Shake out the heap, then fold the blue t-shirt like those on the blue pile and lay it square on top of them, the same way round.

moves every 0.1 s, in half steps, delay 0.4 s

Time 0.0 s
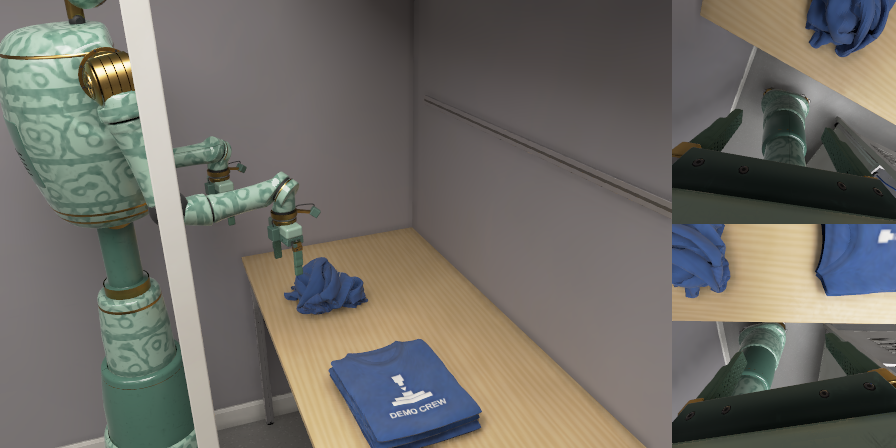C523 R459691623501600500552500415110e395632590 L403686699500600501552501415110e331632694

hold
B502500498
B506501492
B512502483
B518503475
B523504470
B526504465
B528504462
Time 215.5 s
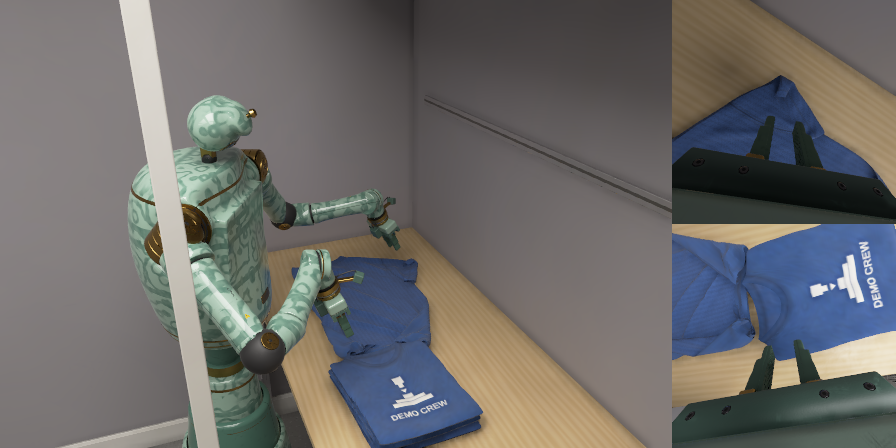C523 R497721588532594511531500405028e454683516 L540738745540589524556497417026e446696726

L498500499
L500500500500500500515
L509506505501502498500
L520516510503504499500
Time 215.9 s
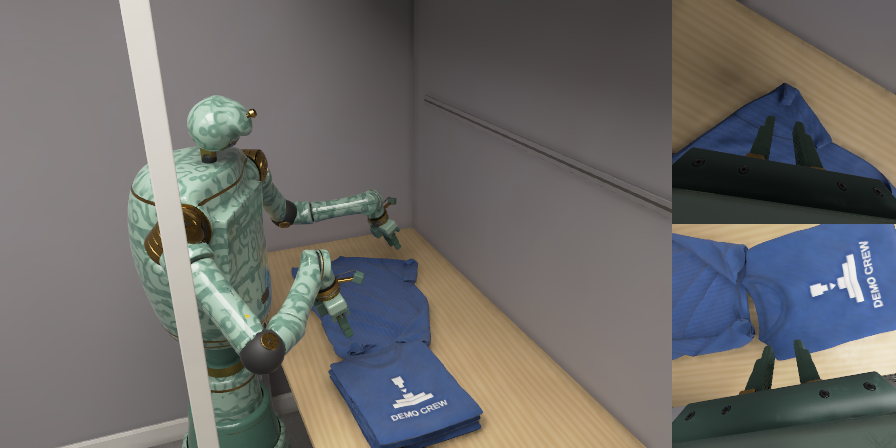C523 R497721588532594511531500405028e454683516 L541739747541588524554498416026e446695726

L530528515505508498500
L539538520508510497500
L539546520508512497500
L534550517508510497500
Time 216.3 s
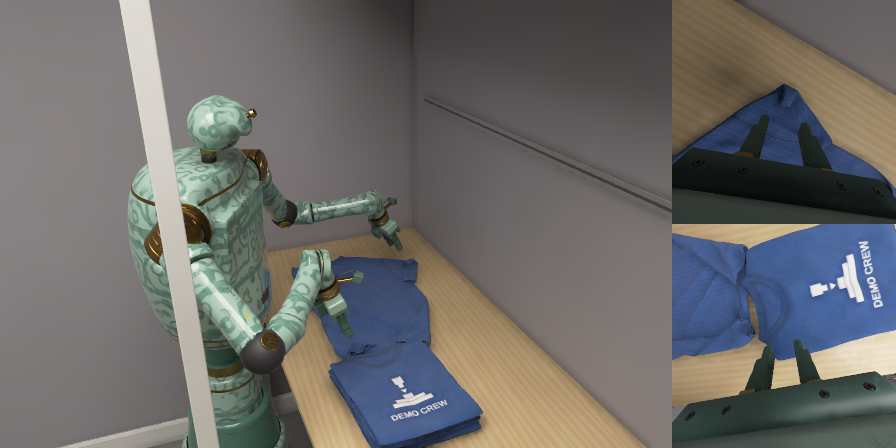C523 R497721588532594511531500405028e454683516 L543741748542588524553498415041e448695725

L526552515506506496500
L520554513
L514546507
L510534503
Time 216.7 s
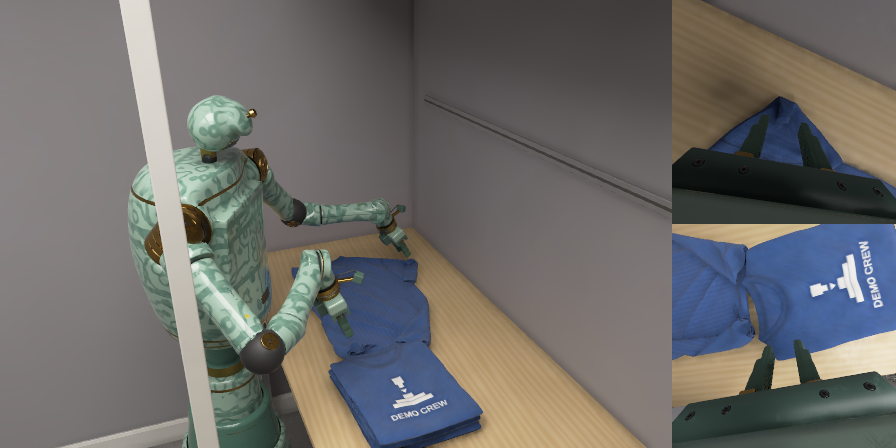C523 R497721588532594511531500405028e454683516 L551751752544586526546502411041e456694723

L504518502
hold
hold
hold
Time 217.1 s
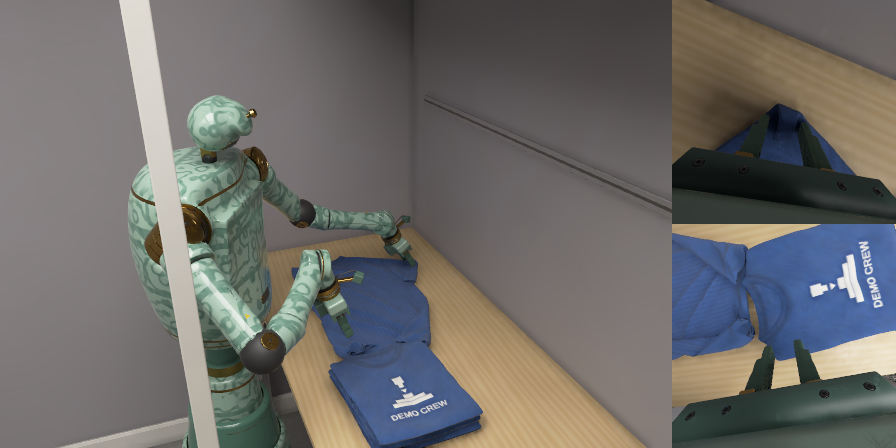C523 R497721588532594511531500405028e454683516 L554761754546585526546503411041e463693719

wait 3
L500500500502500501490
L500500500502500501490
L500500500500500500490
L500500500500500500490
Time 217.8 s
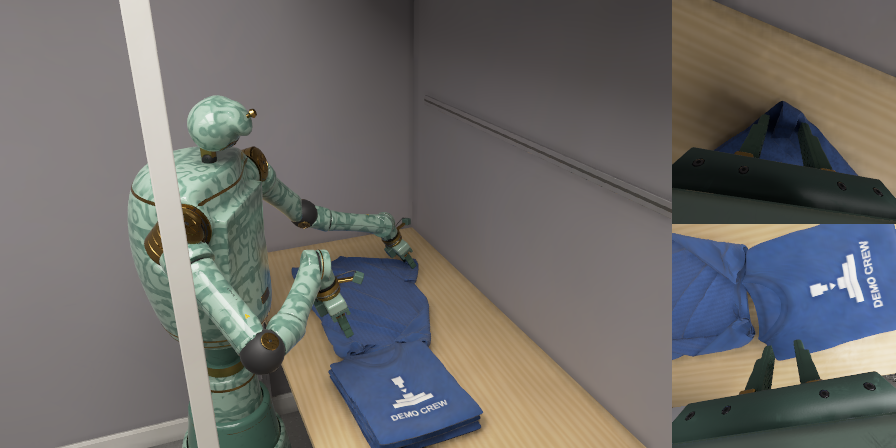C523 R497721588532594511531500405028e454683516 L554761754546585526546503411041e463693719

L499500502500500500490
L499500502500500500490
L499500502500500500492
L498500499500500500494
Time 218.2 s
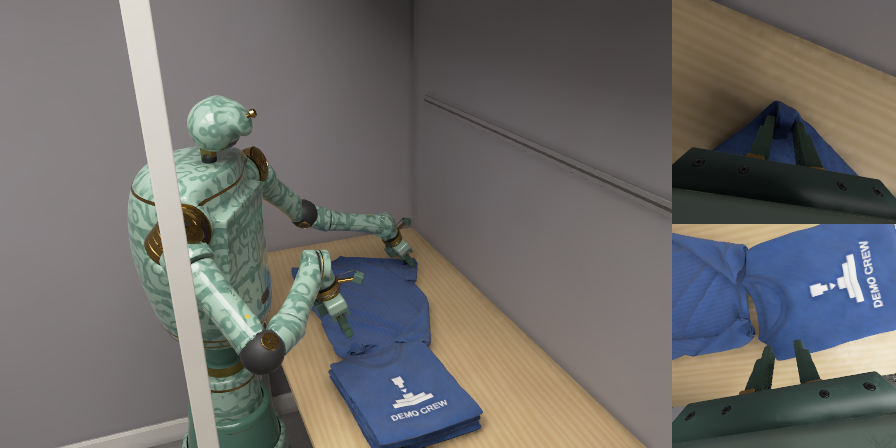C523 R497721588532594511531500405028e454683516 L555761754546585526546503411022e463693719

hold
hold
L500500500
hold
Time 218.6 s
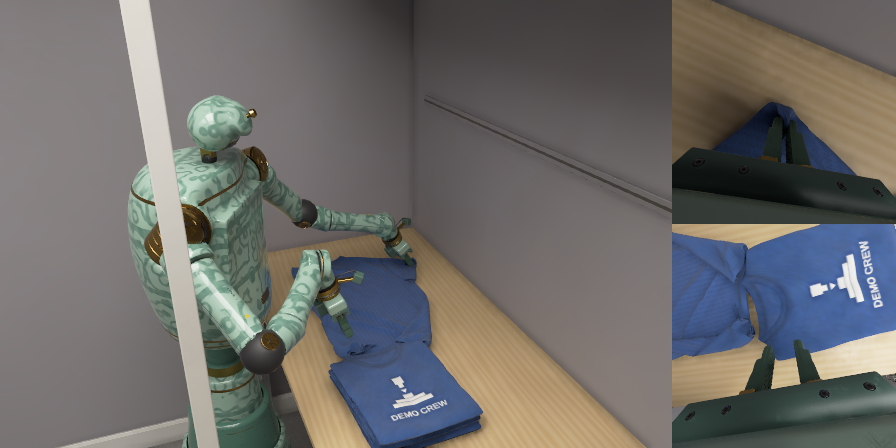C523 R497721588532594511531500405028e454683516 L554761754546585526546503411004e463693719

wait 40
L496486498
L490472497
L483456498
L475446496
L468444493
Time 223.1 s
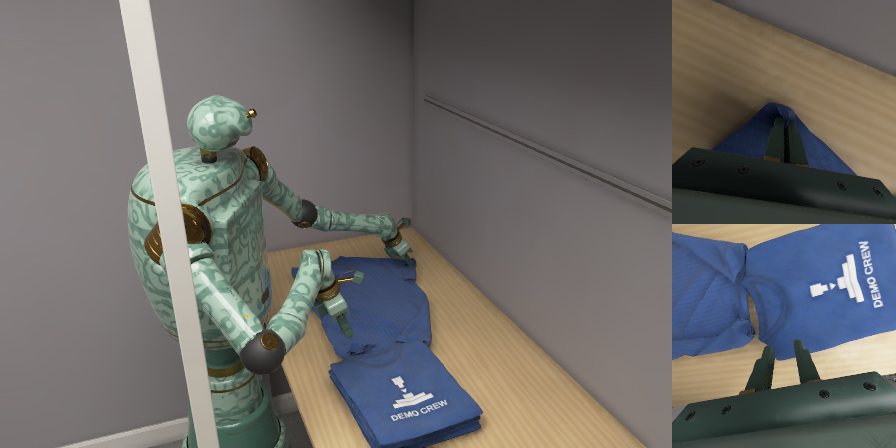C523 R497721588532594511531500405028e454683516 L554761754546585526546503411004e463693719

L464448491500502500500
L460452491
L455454491497500501500
L450460488497500501500
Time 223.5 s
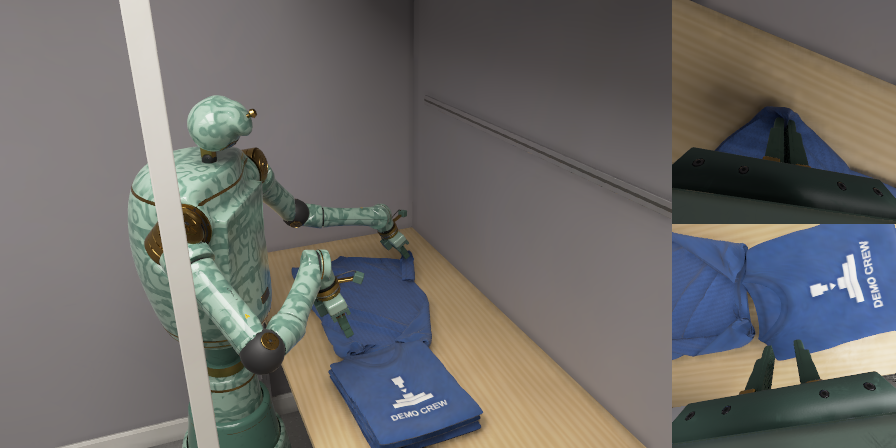C523 R497721588532594511531500405028e454683516 L550752753546585527546503411003e456694723

L448464487498502499500
L445470485
L443476484500502500500
L441480484500502500500
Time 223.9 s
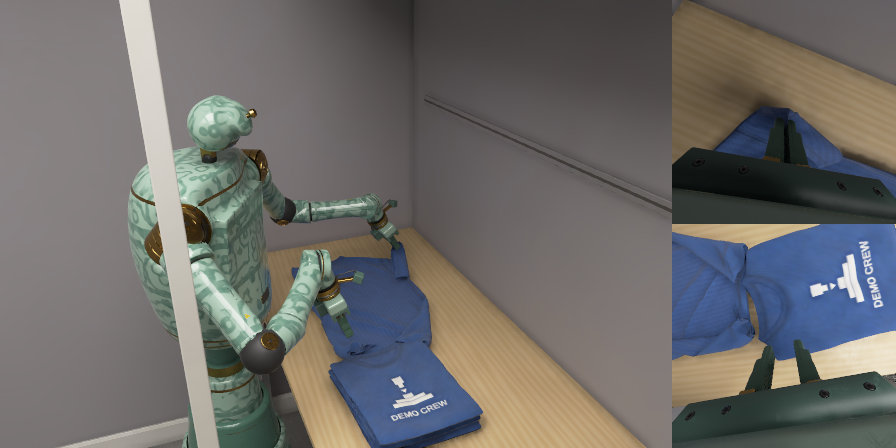C523 R497721588532594511531500405028e454683516 L540741750546585526545502411003e442694729

L439482483499504502500
L439488483
L438494484500502500500
L438500482499504502500
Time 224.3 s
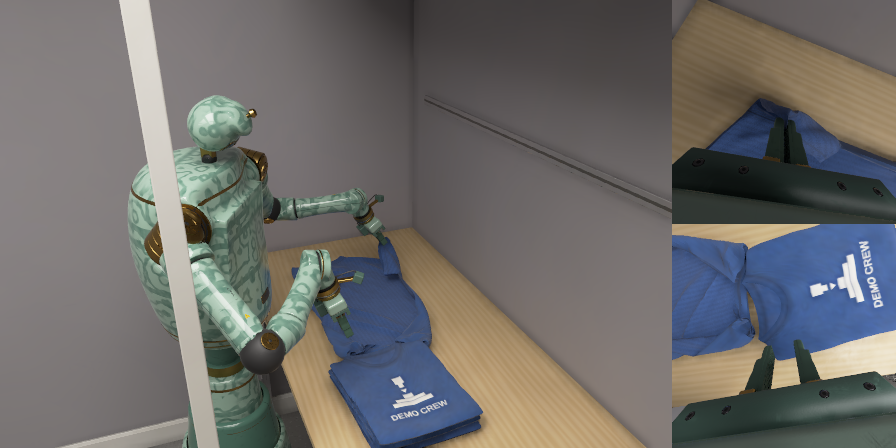C523 R497721588532594511531500405028e454683516 L528735747547585525543502410003e429693731

L438508482
L439514483496502503500
L440520481496504503500
L440524481
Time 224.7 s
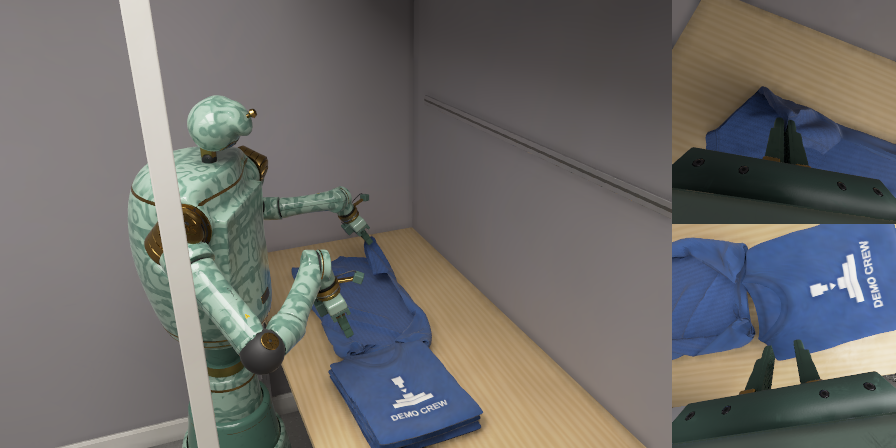C523 R497721588532594511531500405028e454683516 L515733743547585523541502409003e416692731

L442526482498504504500
L446530484
L448534483498504504500
L450540484498504504500
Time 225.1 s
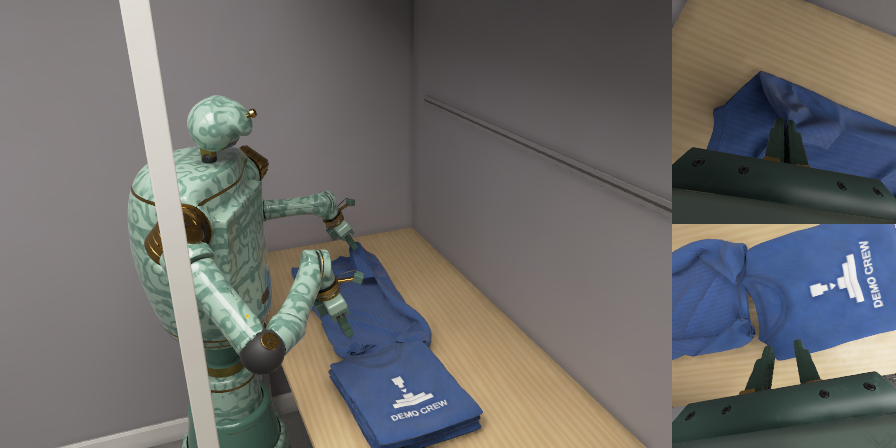C523 R497721588532594511531500405028e454683516 L502737739546586521539501408003e404692727

L454540485498504504500
L463534488496502503500
L473526491
L487516495499502502500
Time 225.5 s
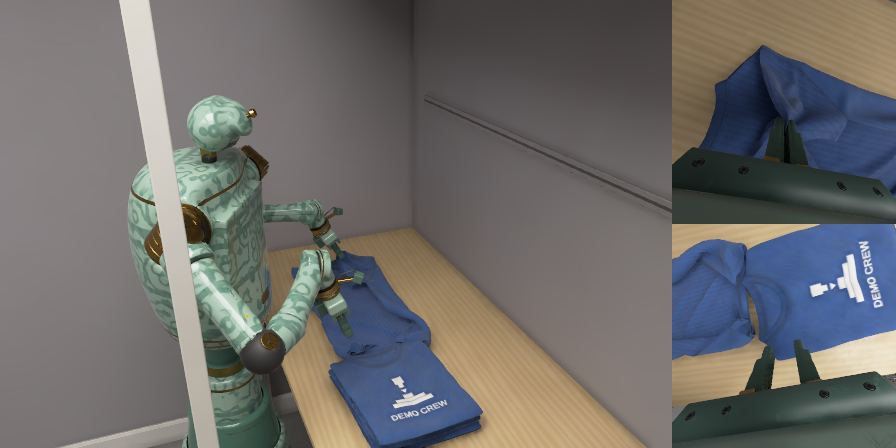C523 R497721588532594511531500405028e454683516 L492744735545587518536501407003e396691723

hold
hold
L500498500
hold
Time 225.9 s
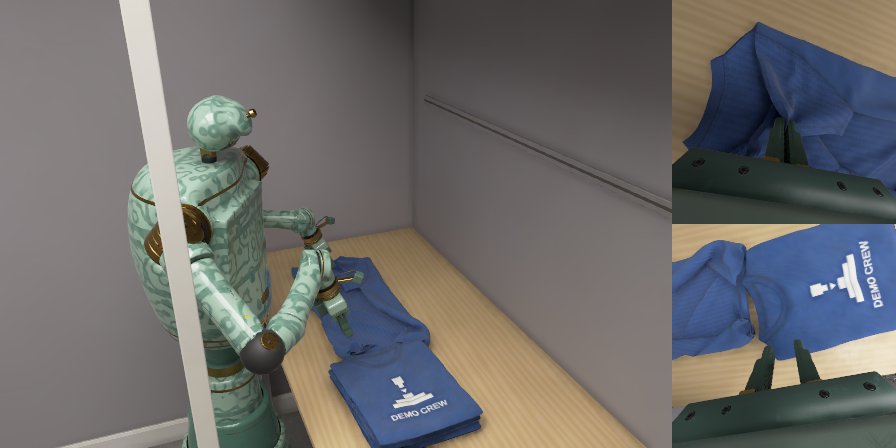C523 R497721588532594511531500405028e454683516 L485751733544588516535500406003e389690719

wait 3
L491504500
L481508497499500502500
L473514495
L469520495500500504500
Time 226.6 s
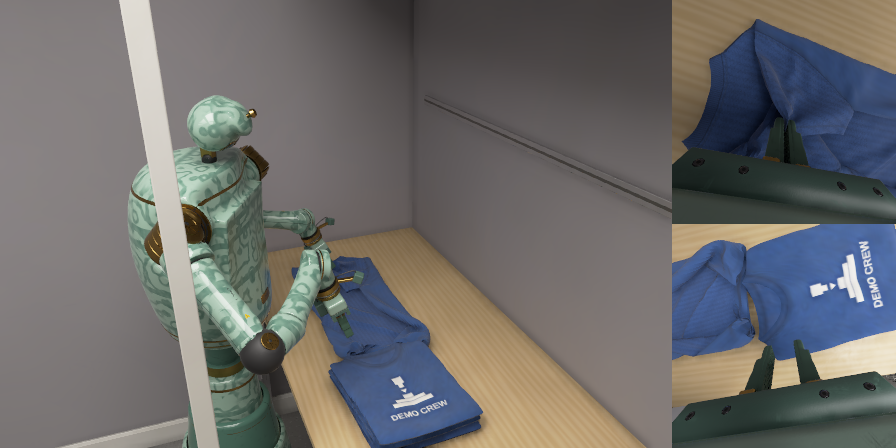C523 R497721588532594511531500405028e454683516 L485751733544589516535500406003e389690719

L464524495500498504500
L467524494498498504500
L473522495498500504500
L481516497
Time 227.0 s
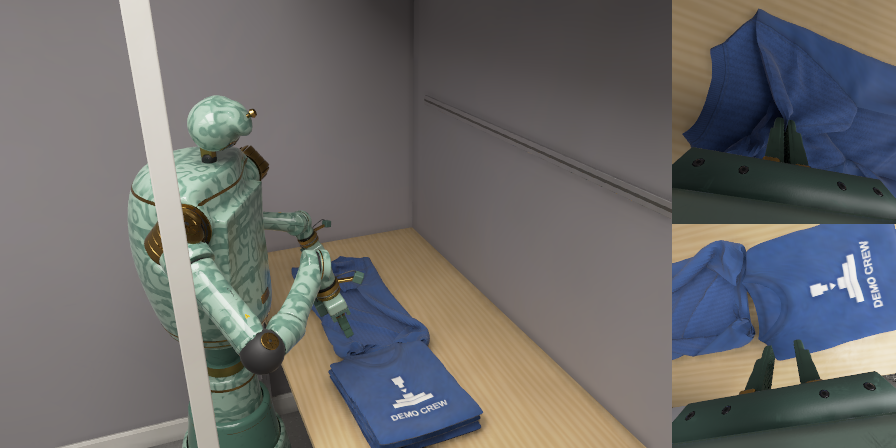C523 R497721588532594511531500405028e454683516 L481753733543589516535500406003e387689718

L489508499
hold
L500500500
hold
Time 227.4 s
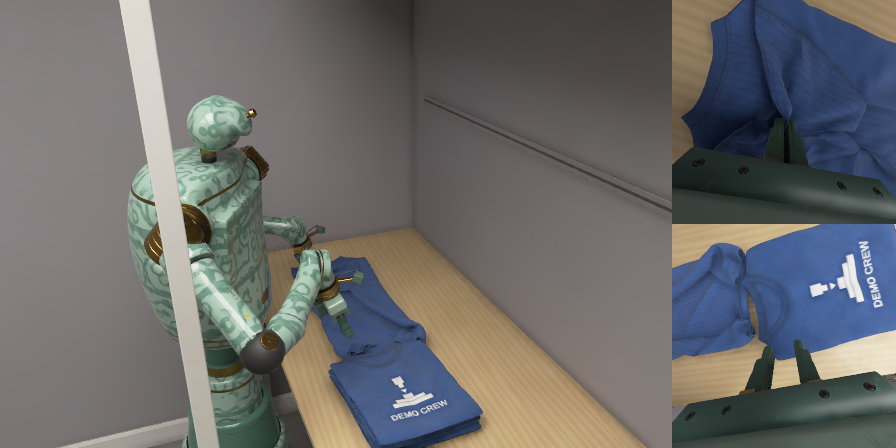C523 R497721588532594511531500405028e454683516 L474758732540590515535500406004e383688715

hold
hold
L500498500500500500521
hold
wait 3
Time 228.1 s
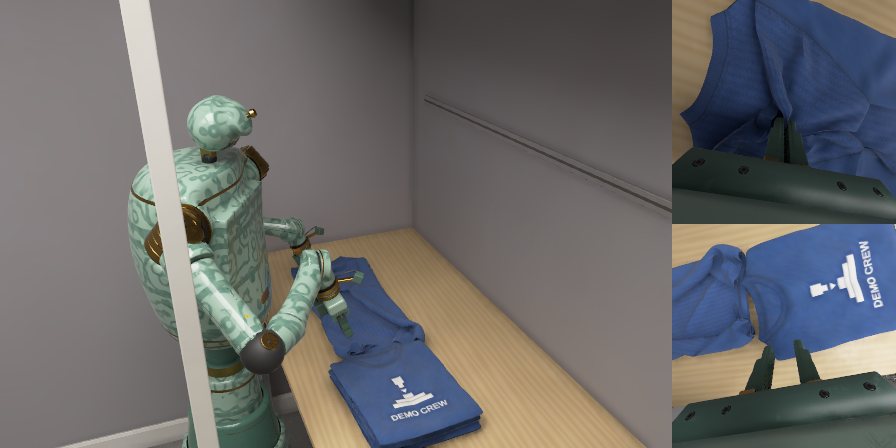C523 R497721588532594511531500405028e454683516 L474759731540590515535500406004e383688715

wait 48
R508506511501498498500 L496482498499500502500
R517512524 L494462499
R526518538502498496500 L490448502497494505500
R530522547502498496500 L492444503495488506500
R531522545502498496500 L495456506490480506500
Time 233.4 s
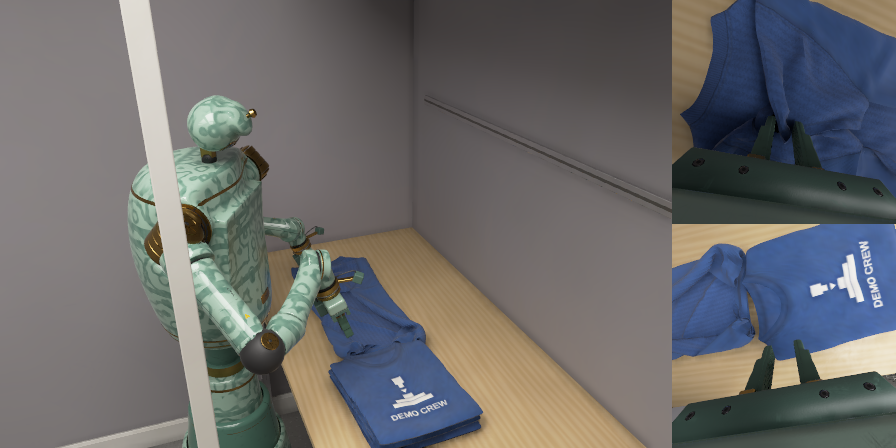C523 R497721588532594511532500405028e454683517 L474758731540591515535500406025e383687716

R527518539502498496500 L499470511488472505500
R523514534502498496500 L502478514486468506500
R520512531504498497500 L505480516486468506500
R520512528502498496500 L506482519487470507500
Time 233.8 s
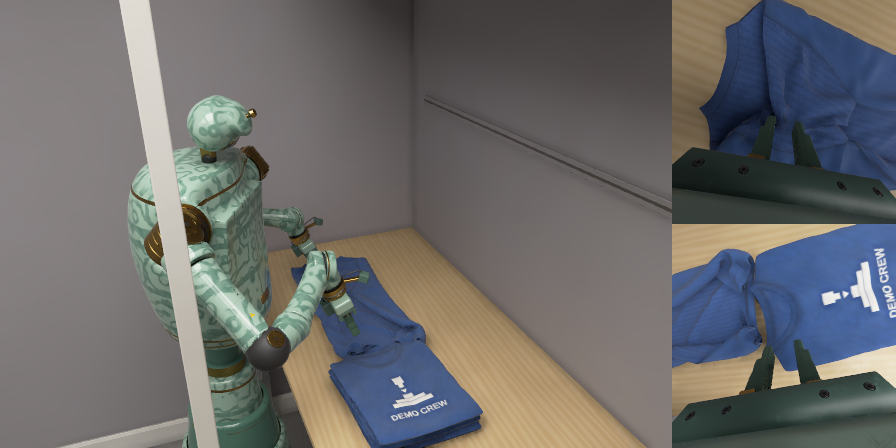C523 R502725595534593512533501406028e456686523 L472749732537592515539499408025e381683718

R520512526502498496500 L505486521487468507500
R518512527502498496500 L506490523487468507500
R518512527502498496500 L506492523487468507500
R518512527502498496500 L505494521488470505500
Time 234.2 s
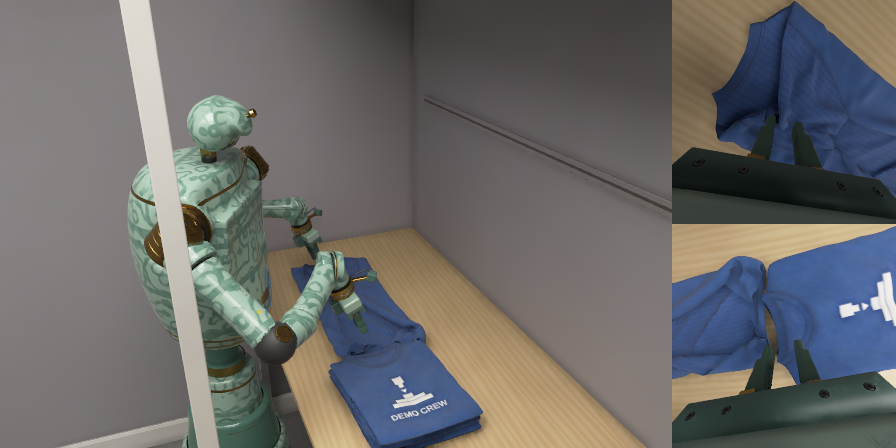C523 R508729604535593514534501406028e459688532 L473743735529595512561492421025e385683722

R519514525502498496500 L506496519488468505500
R518514527504498497500 L505500521490468506500
R520512528 L507500522493468505500
R520512528502498496500 L507500522495466506500
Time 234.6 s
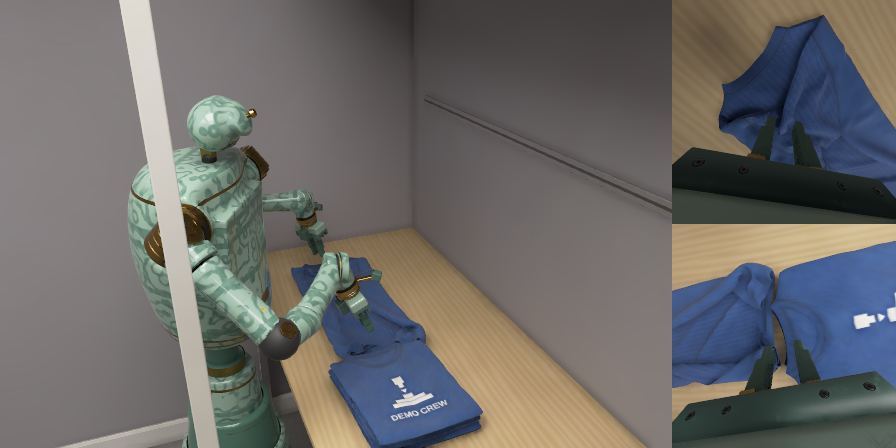C523 R512732609537592515536501407028e460689536 L474741739522597510576489436025e389683726

R520512528 L509500522495466506500
R518512527502498496500 L508500524495466506500
R520512528 L509500522495466506500
R518512527502498496500 L509500522495468506500
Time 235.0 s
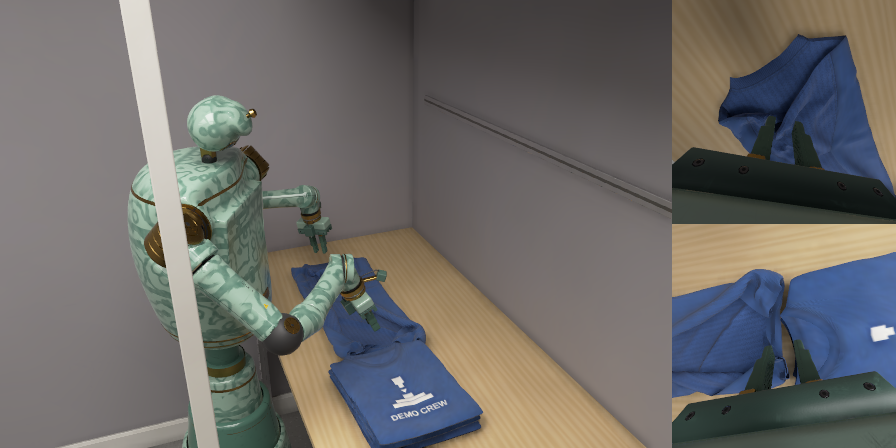C523 R517735616538591517537502407028e462689543 L475740744516599507591488460025e396683731

R519512525 L509502522495468506500
R518512527501498498500 L511504523493466505500
R518512527502498496500 L512504524493466505500e530500511
R518512527 L510506525495468506500e530500511
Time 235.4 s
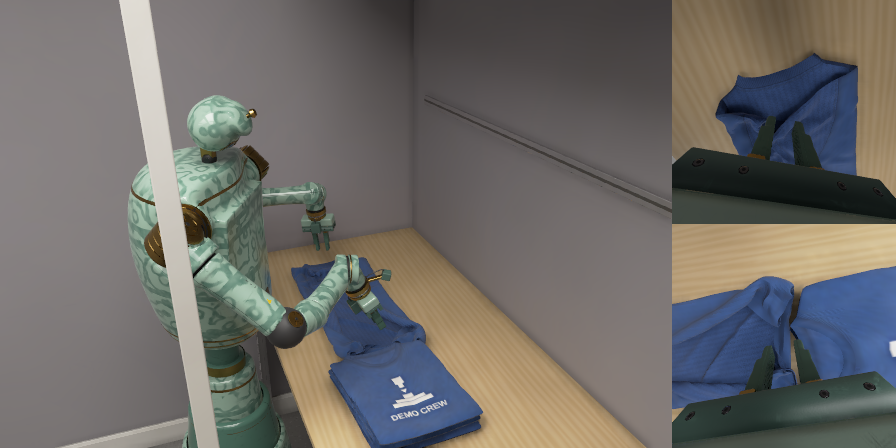C523 R521738622540590519538502408028e463689550 L477741749509599506599492485025e401682735

R517512524502498496500 L511506523495468506500e529498513
R512508520 L510506521496474504500
R509504513 L509502513498482504500
R505502507 L504500506499490502500
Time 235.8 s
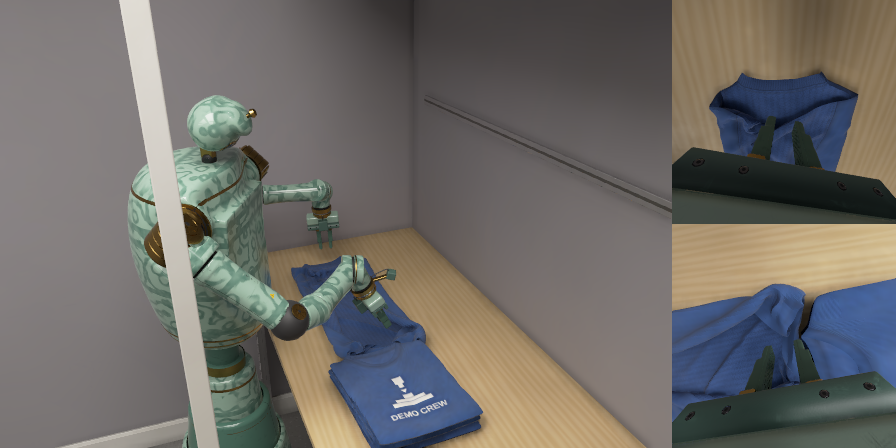C523 R525741627541589520540502408028e464689556 L480742754504600502599496510025e408681737

R502500501
hold
hold
R501504498500502500503 L496508500500500500540
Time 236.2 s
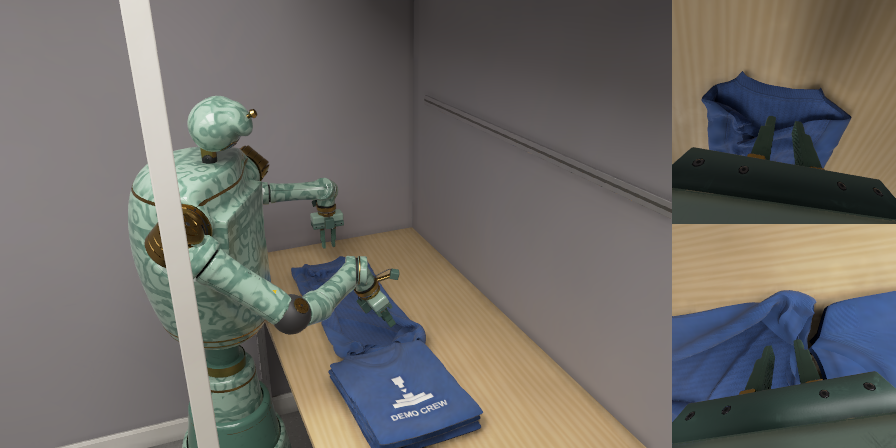C523 R528743631542588521540502409028e465688560 L482743758500600500596500527025e412680739

R501510498498504499500 L494518499500498500540
R502516496495506497500 L494528499500498500540
R502522496495508497500 L491536500500498500540
R504528496493508496500 L491540500500498500528
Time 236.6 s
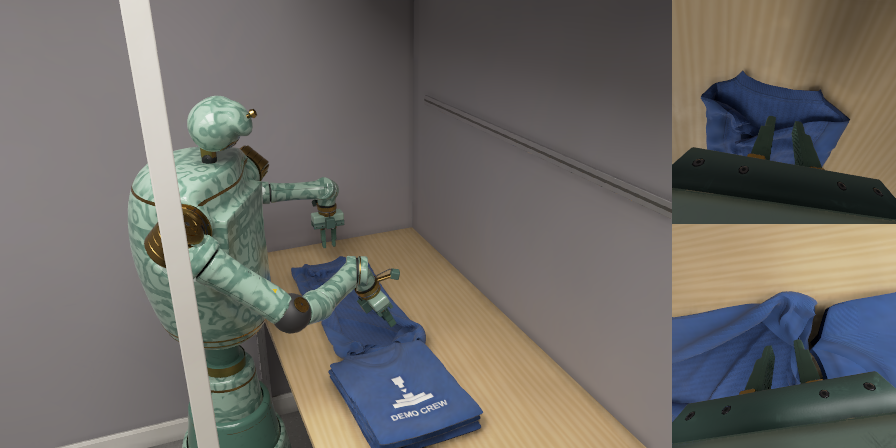C523 R528743631542588521540502408028e465688560 L481744758500600500596500528042e412681739

R504530496493508496500 L491540500
R505530498494508499500 L493538501502498501500
R506532496494508499500 L496538500502496501500
R508536497 L498538499
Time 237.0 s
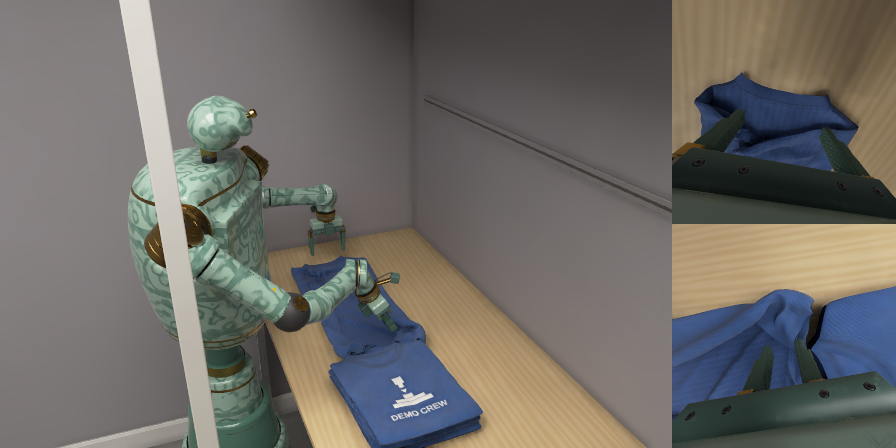C523 R529748630545588515535498406031e464689563 L480751758500600499595500530107e412684737

R507536499 L496536500
R504530500 L497526501
R503522499 L498518499
L500508500
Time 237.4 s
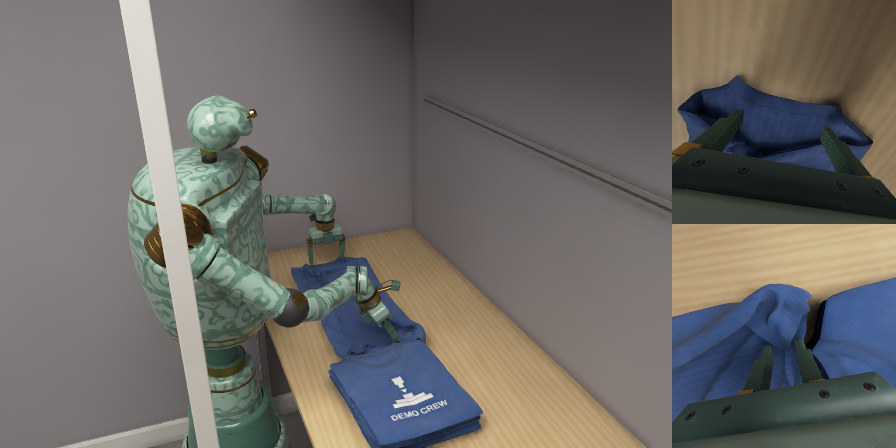C523 R530756630546588509530494405031e463689569 L479760758499600500595501532107e413688734

L498506499
R501500498
hold
hold
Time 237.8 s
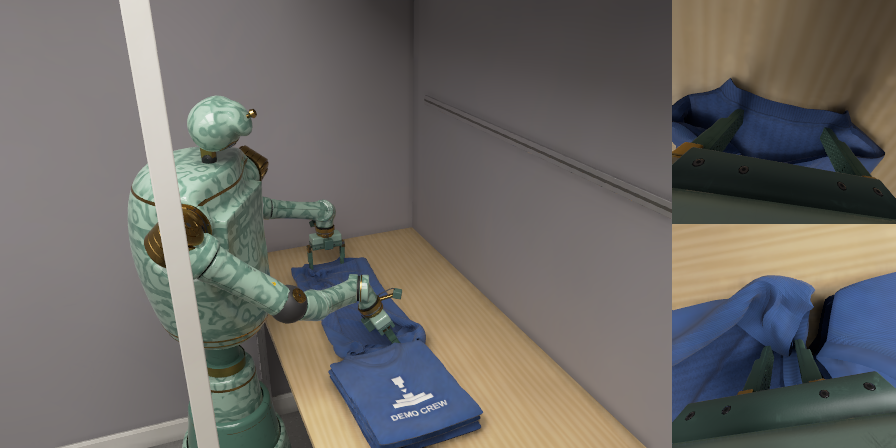C523 R531760630546588509530494405031e462689572 L478763758500600500595500531107e413689733

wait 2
R502500501500500500490
R504498502500500500490
R506496501500500500490
R505496503500500500490
R503496504500500500491
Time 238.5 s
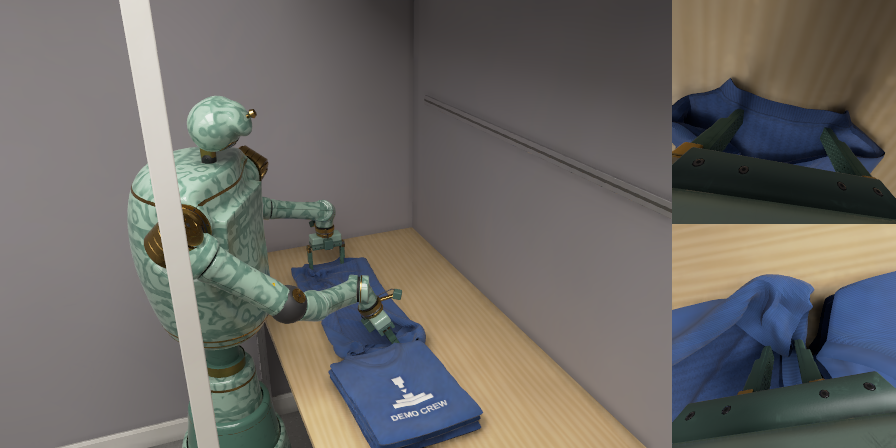C523 R531761630546588509530494405029e462689572 L478763758500600500595500531107e413689733

R501498503500500500495
R499500502500500500495
R499500502
hold
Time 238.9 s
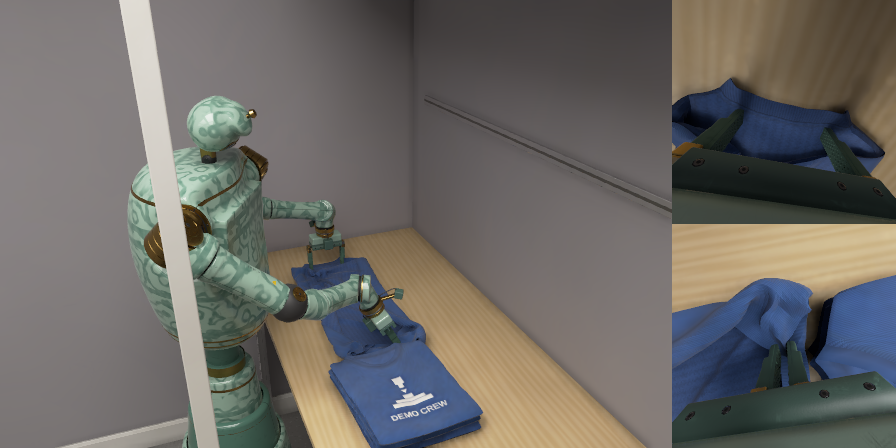C523 R532760630546588509530494405010e462689573 L479763758500600500595500531107e413689733

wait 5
R500494500 L497504505
R500490500 L494504512
R500488500 L492506521500500500500
R500490500 L489504526
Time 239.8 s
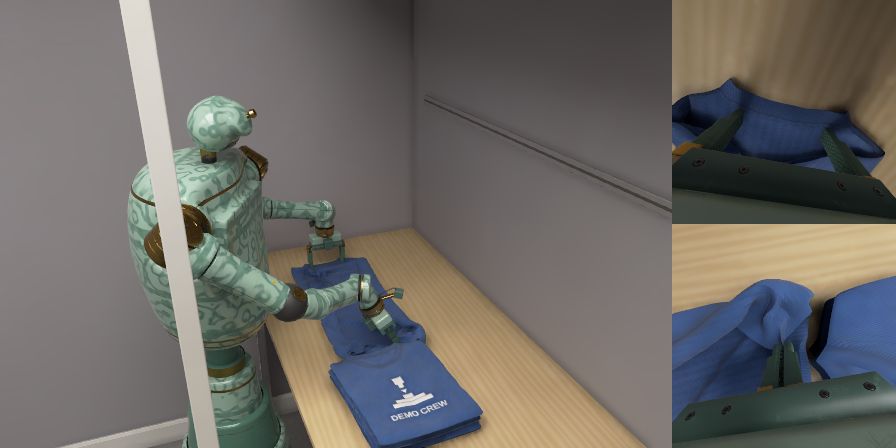C523 R532760630546588509530494405003e462689573 L478763758500600500595500531107e413689733

R500490500 L487504529
R498494499 L489506530
R496496498 L489504530
R496496500 L487504529
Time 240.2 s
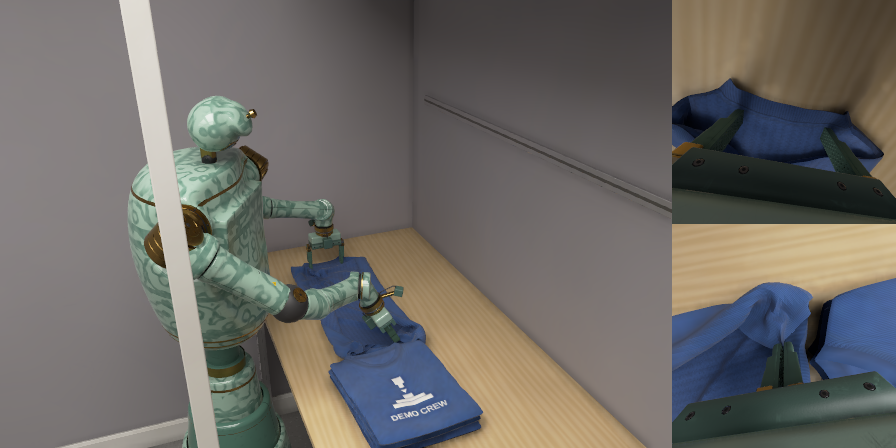C523 R532758630546588509530494405003e463689572 L477763762500600500595500531107e414689734

Re504496493 L490506524
R497498501 L493506519
L495504511
hold
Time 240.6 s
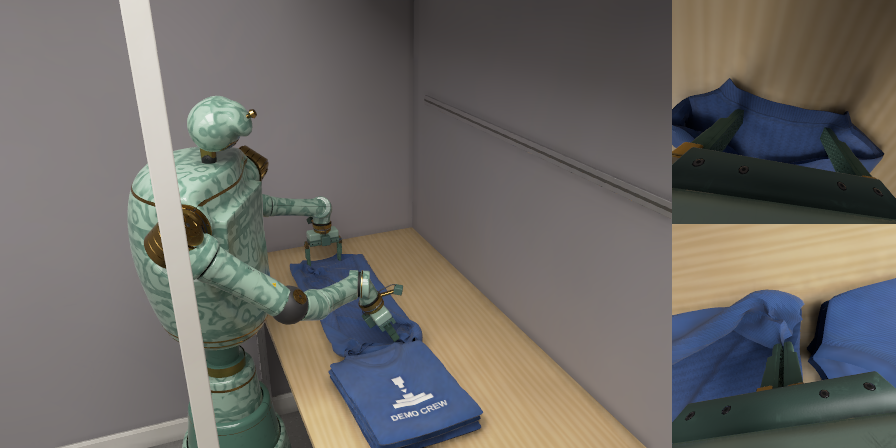C523 R531757630546588509530494405003e463689571 L475763768500600500595500531107e414688735

hold
hold
hold
hold
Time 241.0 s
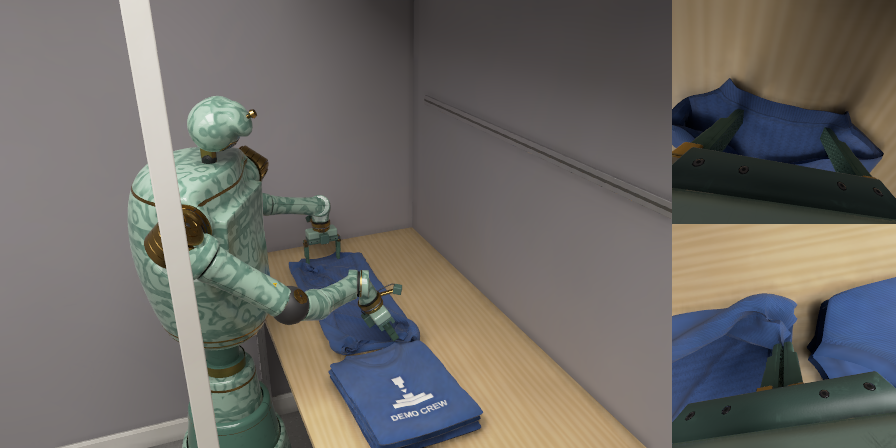C523 R531756630546588509530494405003e463689570 L475763770500600500595500531107e415687735

R500498500 L494506508
R499498497 L493506514
R497496496 L491504522
R497496496 L490504529
R500496496 L488506532
R498496495 L488506532
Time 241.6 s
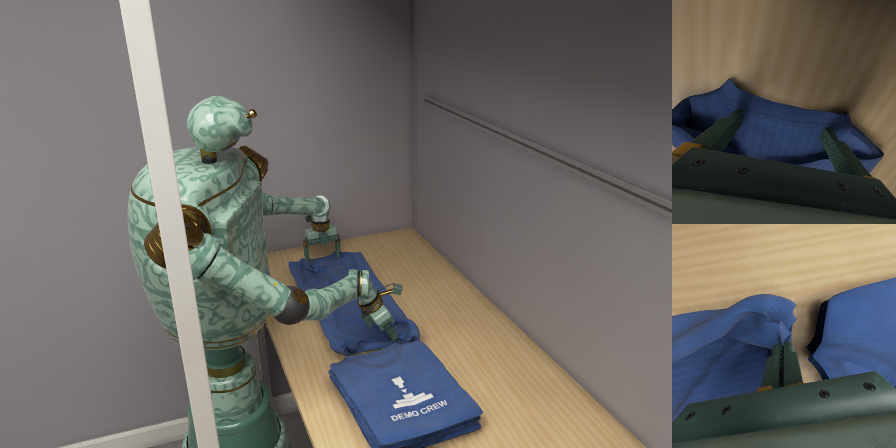C523 R531756630546588509530494405003e463689570 L474763771500600500595500531107e415687735

R499496497 L489504526
R498496499 L491504518
L495506511
hold
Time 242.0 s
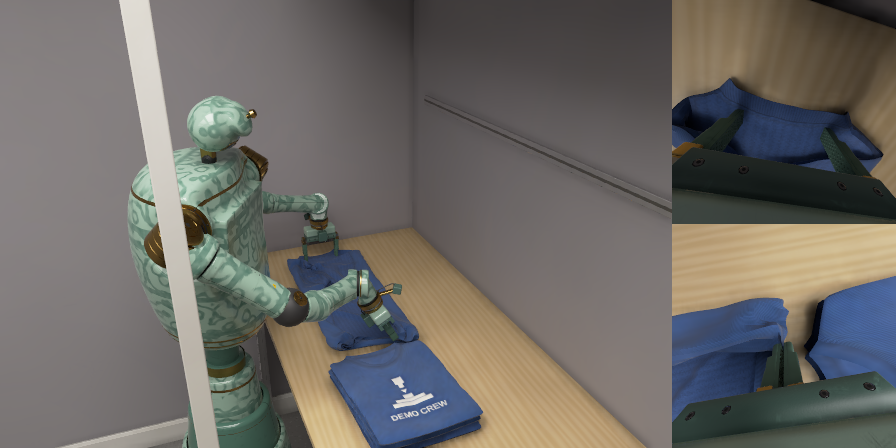C523 R531755628546588509530494405003e463689568 L472763777500600500595500531107e417686736

L496504503
hold
R500500500
R500502500
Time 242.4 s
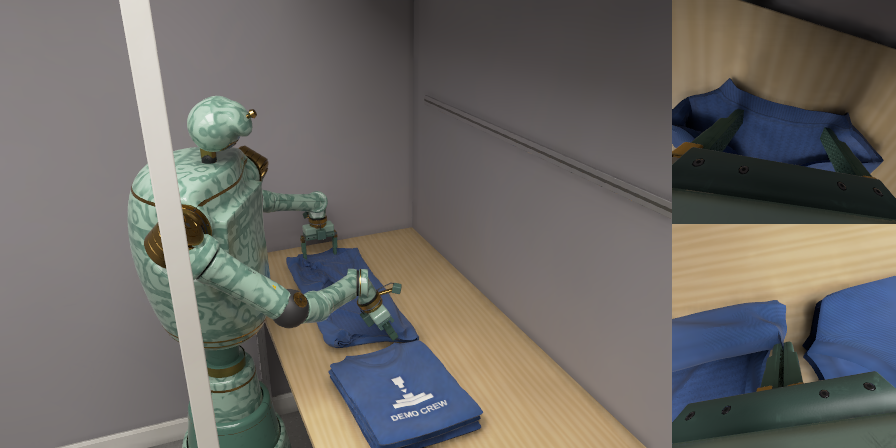C523 R530755628546588509530494405003e463689567 L472763779500600500595500531107e418686737

R498508504
R498516508
R497518510
R495518509
R497512505
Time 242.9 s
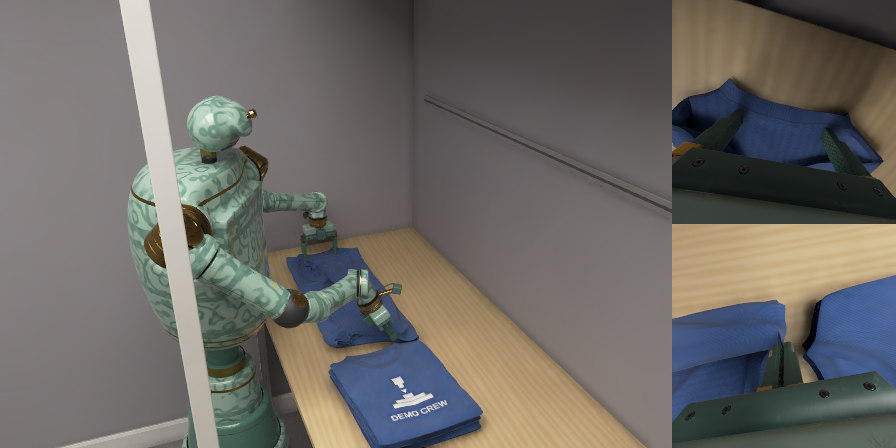C523 R530756628546588509530494405003e463689568 L472763779500600500595500531107e417686737

hold
hold
hold
hold
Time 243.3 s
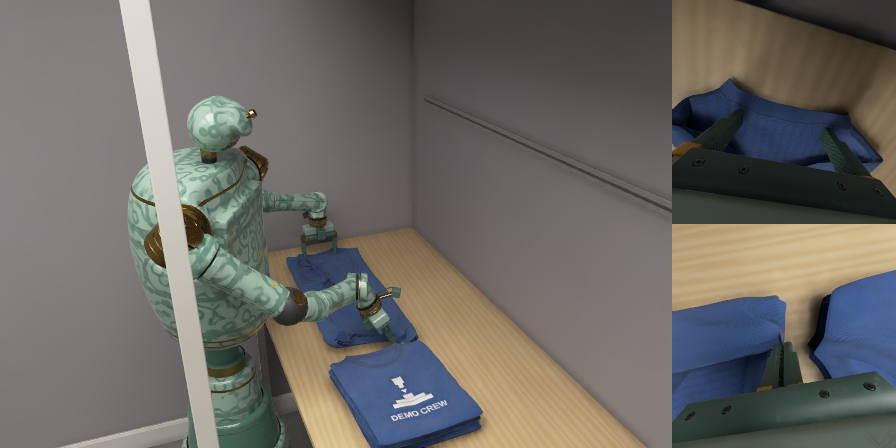C523 R530759630546588509530494405003e462690571 L472763779500600500595500531107e417686737

hold
R499500502500500500517
hold
hold
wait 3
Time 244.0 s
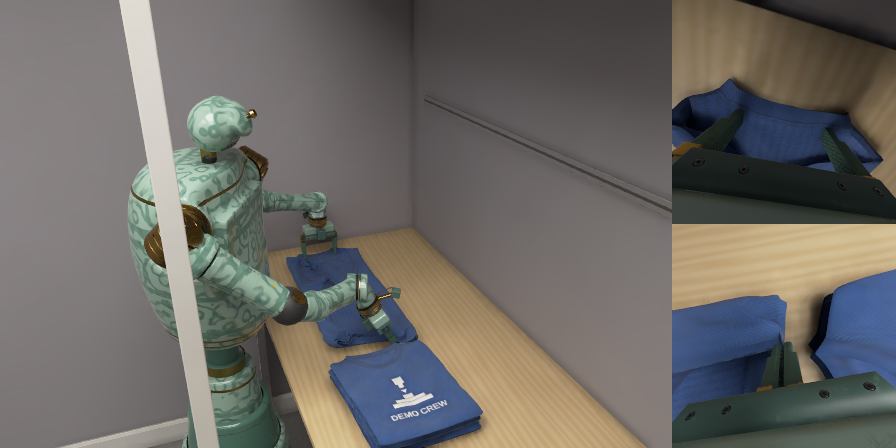C523 R530759630546588509530494405020e462690571 L472763779500600500595500531107e417686737

hold
R498486499
R494470499
R487456498
R479448501
R466452510500492509500e505496478
R454462519499484520500
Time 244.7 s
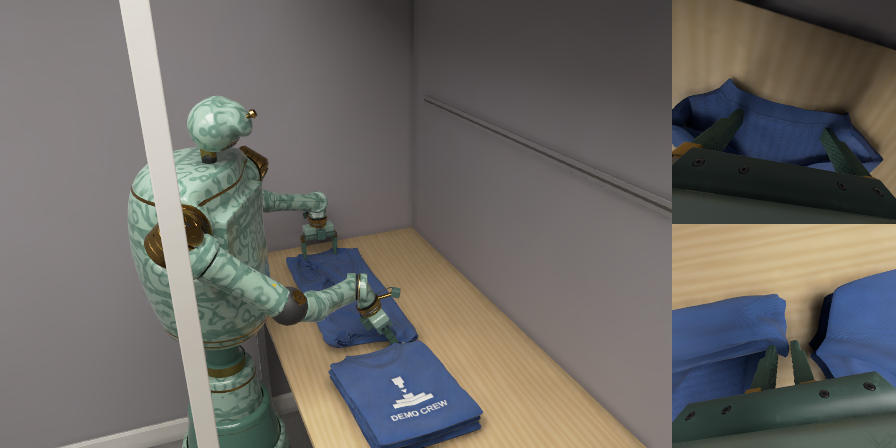C523 R530757630546588509530494405020e462690569 L472763779500600500595500531107e417686737

R447472529498484521500
R443480536499486520500
R443486541499486520500
R447490543498488517500
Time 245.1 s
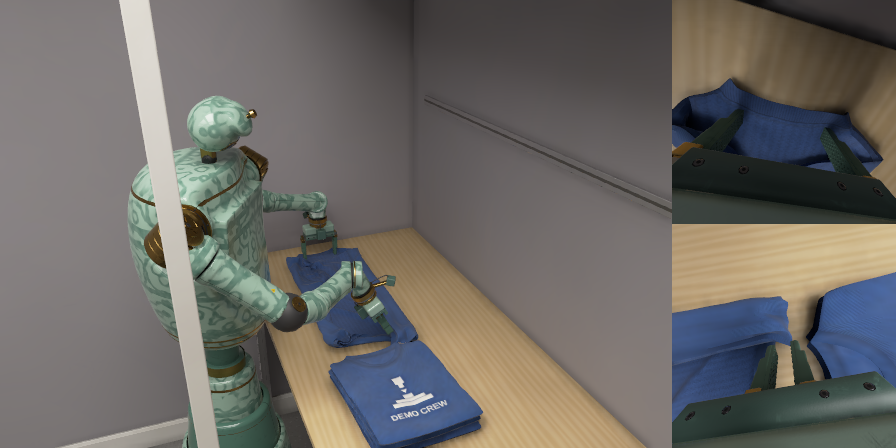C523 R524747631542590511534495406020e463690564 L472763780500600500595500531107e418685737

R458496535500490513500
R468498524500494509500
R483500512
hold
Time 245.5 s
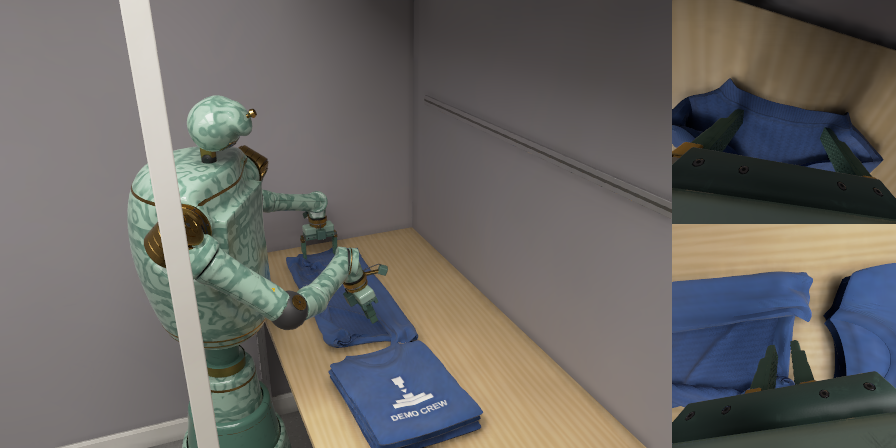C523 R512743639528595514544500410020e462690569 L472763780500600500595500531107e418685737

R499500502
hold
hold
hold
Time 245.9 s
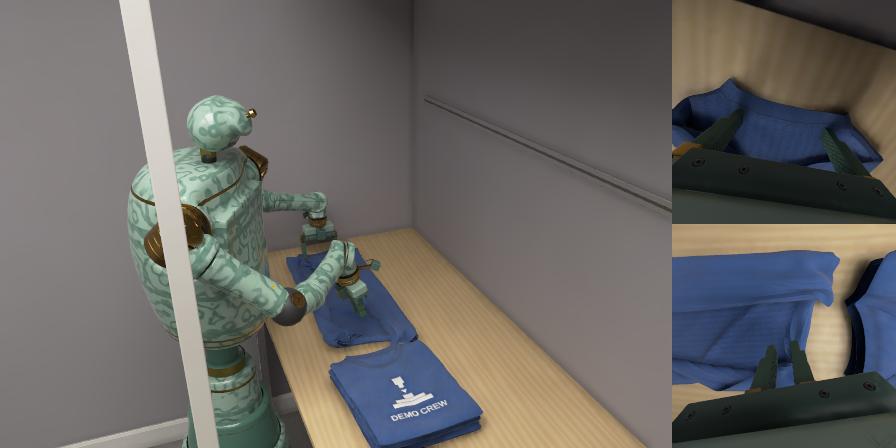C523 R507743643522596515547502412020e462690571 L472763780500600500595500531107e418685737

Re513488496
Re528472489
Re534462486
R500500500e535458489
R498506504501502503480e519474498
R498516513504508506500e498500513
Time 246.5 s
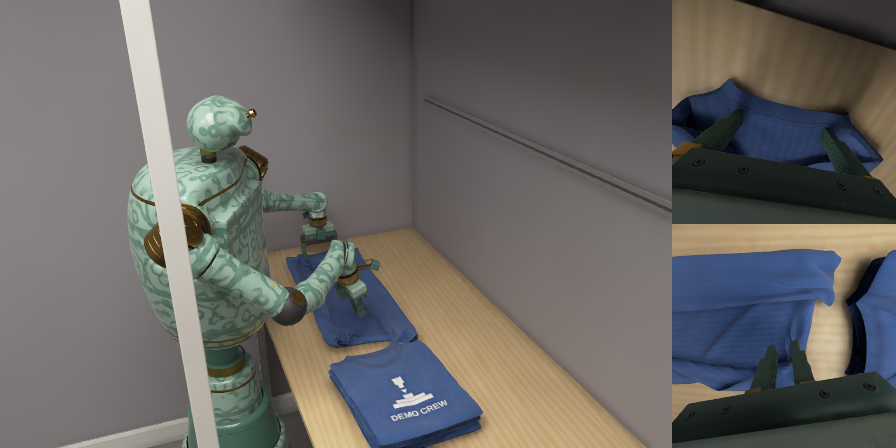C523 R507743643522596514547502412020e464687570 L472763780500600500595500531107e418686737

R495530522507514508500
R493546528508520511500
R494556524508524511500
R496560516509522509500
